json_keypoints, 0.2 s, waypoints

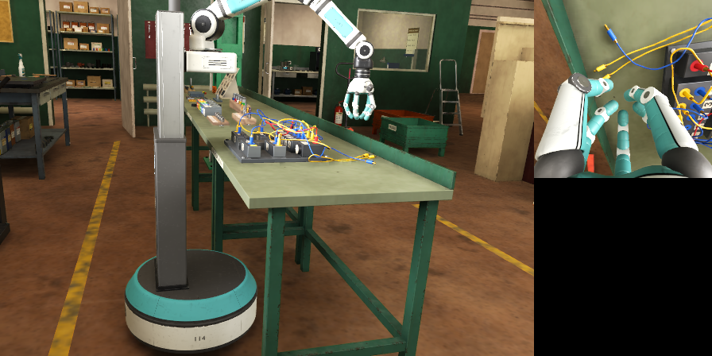R 634 -275 1034, 0 0 -100, -49 87 0, 41, tips 0 -37 147, 15 -5 147, 14 20 147, -14 20 147, -15 -5 147. Base. Camera -199 -1938 1259, 26 93 -26, 97 -26 4
{"arm": {"points": [633.6, -275.3, 1154.3, 648.6, -302.1, 1034.3, 618.9, -248.8, 1034.2], "thumb": [0.0, -37.1, 146.9], "index": [15.2, -4.6, 147.0], "middle": [14.2, 19.6, 146.5], "ring": [-14.2, 19.7, 146.9], "little": [-15.0, -4.8, 146.9]}, "base": [0.0, 0.0, 0.000]}

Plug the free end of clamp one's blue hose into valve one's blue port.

{"arm": {"points": [635.8, -305.3, 1118.0, 652.8, -336.8, 999.5, 623.6, -283.3, 996.8], "thumb": [0.0, -37.2, 146.9], "index": [15.1, -5.3, 147.8], "middle": [13.9, 19.6, 146.9], "ring": [-13.5, 19.5, 146.9], "little": [-15.1, -4.8, 146.9]}, "base": [-0.2, 0.1, 0.000]}
